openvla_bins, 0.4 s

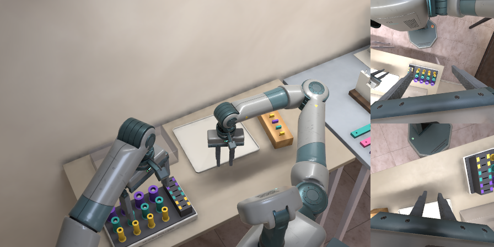R 150 147 1777, 4 68 73, -100 5 0, 36. L -101 203 1262, 4 67 74, -65 58 -49, 128. Base. Camera 1550, -4 -68 -74

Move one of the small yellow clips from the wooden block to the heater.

187 94 161 127 118 117 71 128 128 128 128 128 128 255 128 128 128
